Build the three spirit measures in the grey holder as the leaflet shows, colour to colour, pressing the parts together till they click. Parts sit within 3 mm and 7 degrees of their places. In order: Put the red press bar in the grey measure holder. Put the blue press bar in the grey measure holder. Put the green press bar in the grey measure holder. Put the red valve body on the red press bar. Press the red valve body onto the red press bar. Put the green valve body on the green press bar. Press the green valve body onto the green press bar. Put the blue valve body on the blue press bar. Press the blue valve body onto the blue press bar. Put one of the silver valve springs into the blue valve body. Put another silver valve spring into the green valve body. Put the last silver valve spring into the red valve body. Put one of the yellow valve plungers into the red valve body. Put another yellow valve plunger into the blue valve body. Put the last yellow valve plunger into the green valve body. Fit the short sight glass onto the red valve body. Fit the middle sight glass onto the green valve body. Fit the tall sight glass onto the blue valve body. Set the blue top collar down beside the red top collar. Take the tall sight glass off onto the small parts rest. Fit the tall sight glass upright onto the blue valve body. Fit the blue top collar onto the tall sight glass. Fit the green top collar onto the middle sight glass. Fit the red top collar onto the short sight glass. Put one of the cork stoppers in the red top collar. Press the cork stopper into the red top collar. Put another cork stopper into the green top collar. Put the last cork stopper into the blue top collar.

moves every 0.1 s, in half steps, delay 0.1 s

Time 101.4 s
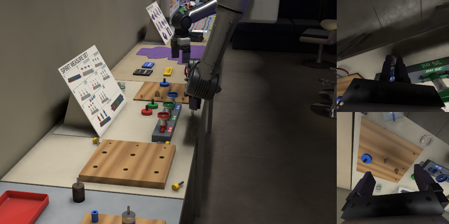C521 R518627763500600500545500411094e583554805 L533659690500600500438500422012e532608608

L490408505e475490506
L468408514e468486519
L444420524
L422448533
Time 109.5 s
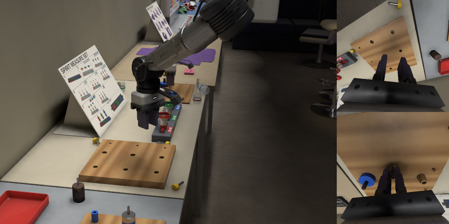C521 R507660770500600500494500400013e578579789 L488627559500600500431500427028e536534512

R500440483500496500500
R499428452500486500500
R498432415500476500500
R497446390500470500500
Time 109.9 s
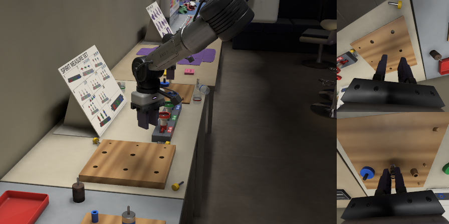C521 R506648762500600500502500400013e577576792 L488627559500600500431500427028e536534512

R497460378499468499500
R497468373499466499500
R497470373500466500500
R497470376500466500500
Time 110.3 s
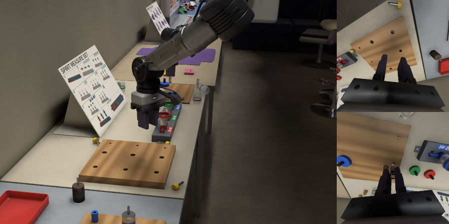C521 R506639736500600500526500404013e569585784 L488627559500600500431500427028e536534512

R497468376500466500500
R495468374500466500500
R495468374499466499500
R497470376499466499500
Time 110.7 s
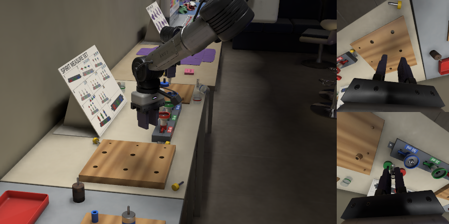C521 R505632708500600500550500413013e556594769 L488627559500600500431500427028e536534512

R497470376500466500500
R497474376500466500500
R495484383500468500500e419502420
R498512410500474500500e436494445
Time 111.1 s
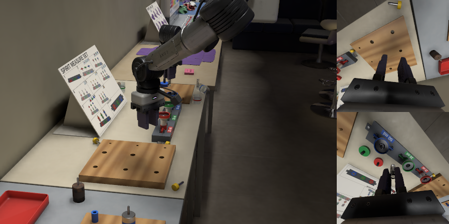C521 R505626681500600500571500429013e540599749 L488627558500600500431500427028e536534512

R498540441499482499500
R502554469499490499500
R501552487
R499532499
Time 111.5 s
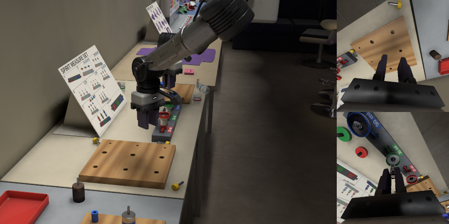C521 R504635670500600500579500438013e537599743 L488627558500600500431500427028e536534512

R501512501
hold
hold
R499512501
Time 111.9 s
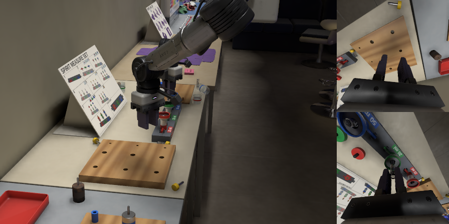C521 R504637669500600500578500438013e538600744 L488627559500600500431500427028e536534512

R499526501
R501532501
R501534501
R500534500
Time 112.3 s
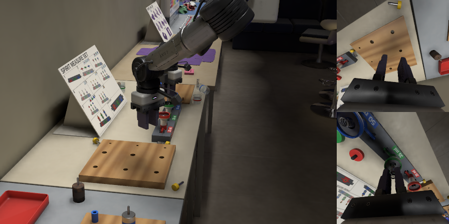C521 R504643670500600500578500438013e539600743 L488627558500600500431500427028e536534512

R500530500
R500518500
R500506500
hold
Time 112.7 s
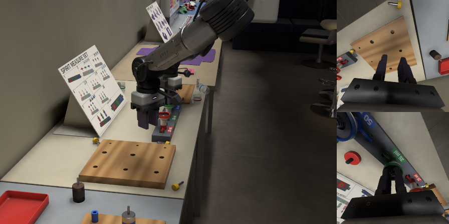C521 R504648670500600500578500438013e540601743 L488627558500600500431500427028e536534512

hold
hold
R500500500500500500516
hold
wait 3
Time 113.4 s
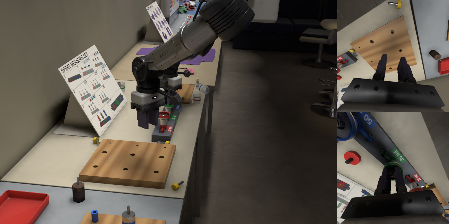C521 R504648670500600500578500438023e540601743 L488627559500600500431500427028e536534512

hold
hold
hold
R502470507500500500507
R506444520
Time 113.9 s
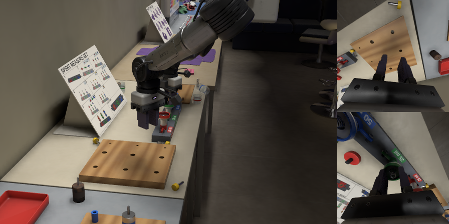C521 R505646670500600500578500438029e540601744 L488627558500600500431500427028e536534512

R517446558500504500500
R528464595500506500500
R537486618500508500500
R539504625500508500500
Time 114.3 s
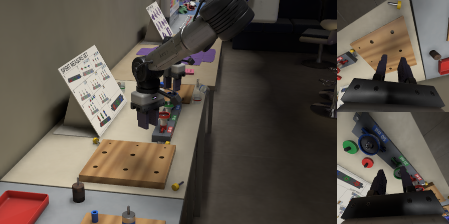C521 R510637688499600500576500435036e547596761 L488627559500600500431500427028e536534512

R539512625501508499500
R539514625501506499500
R537514623500506500500e564430599
R540512623500508500500
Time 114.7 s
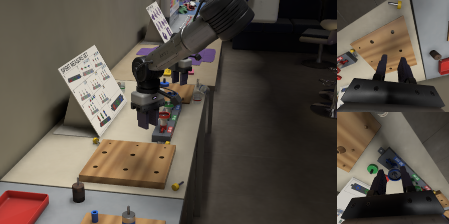C521 R518640715500600500573500431036e562584783 L488627558500600500431500427028e536534512

R537512623500508500500
R539512622500508500500
R537512623500508500500
R537512623500508500500
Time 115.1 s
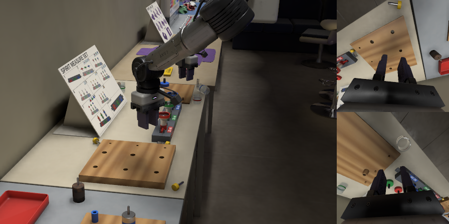C521 R526643742500600500568500427036e575565800 L488627558500600500431500427028e536534512

R537512623500506500500
R539512622500506500500
R539512622501508499500
R539512622501508499500
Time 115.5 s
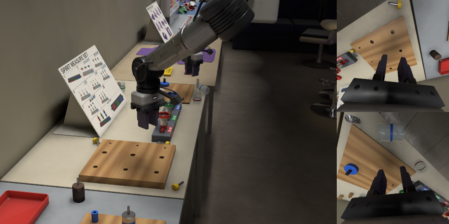C521 R535645769500600500564500423036e583546808 L488627559500600500431500427028e536534512

R537512621500508500500
R536514614500506500500
R526520588500504500500
R517524558500504500500
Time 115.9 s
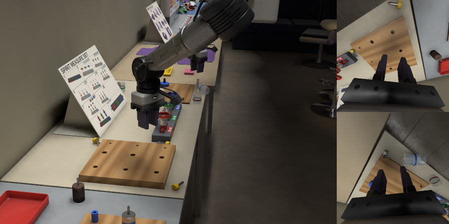C521 R542649793500600500561500420036e585536810 L488627559500600500431500427028e536534512

R511518527
hold
R500500500
hold
hold
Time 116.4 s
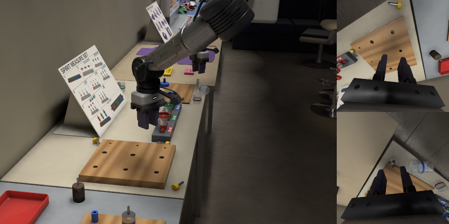C521 R543651796500600500560500420036e585536810 L488627558500600500431500427028e536534512

hold
R499500499
R500500497
hold
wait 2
